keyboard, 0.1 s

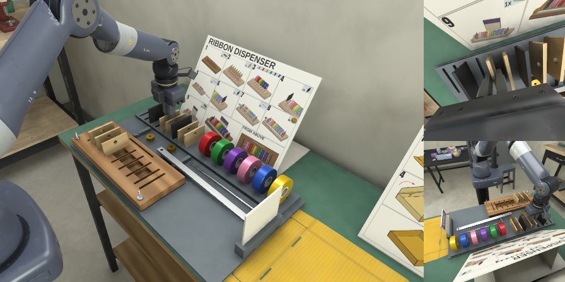R -129 583 870, 0 100 0, 69 0 -72, 11. Base. Camera 637, 1 61 79, 100 -1 0

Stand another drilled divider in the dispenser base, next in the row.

> x11
